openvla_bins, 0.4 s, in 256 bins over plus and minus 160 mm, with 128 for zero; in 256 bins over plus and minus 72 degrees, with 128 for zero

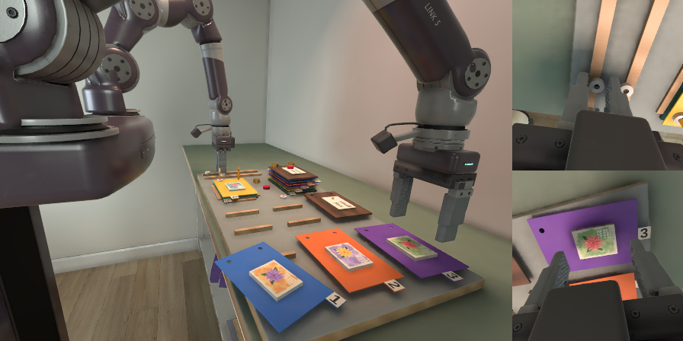R 272 83 395, -2 96 26, 28 26 -92, 75. L -125 -5 853, -3 96 26, 33 26 -91, 23. Base. Camera 261, 3 -96 -26

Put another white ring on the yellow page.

128 128 128 128 128 128 203 127 129 128 128 127 128 39 128 128 128
